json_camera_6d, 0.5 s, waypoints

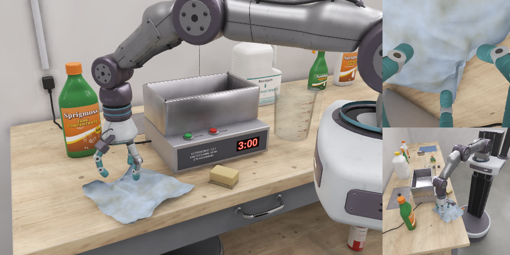R -153 94 810, 2 92 40, -74 -26 63, 69, tips 0 -42 123, 35 20 123, -35 20 123. Camera 461, -1 -92 -40
{"arm": {"position": [-0.153, 0.094, 0.810], "rotation": [-0.675, 0.303, -0.672, -0.737, -0.255, 0.626], "gripper": 0.069, "thumb": [0.000, -0.042, 0.123], "index": [0.035, 0.020, 0.123], "middle": [-0.035, 0.020, 0.123]}}

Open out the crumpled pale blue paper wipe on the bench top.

{"arm": {"position": [-0.153, 0.121, 0.821], "rotation": [-0.675, 0.304, -0.672, -0.737, -0.256, 0.625], "gripper": 0.070, "thumb": [0.000, -0.042, 0.123], "index": [0.036, 0.020, 0.123], "middle": [-0.036, 0.021, 0.124]}}
